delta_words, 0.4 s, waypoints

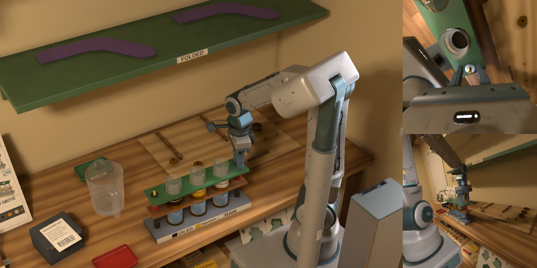R 102 1160 1396, 0 100 0, -19 0 98, 33. Base. Camera 1328, -1 60 80, 100 1 0

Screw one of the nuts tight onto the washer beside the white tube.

R left 4 up 23 away 6 cw 1 B500500500
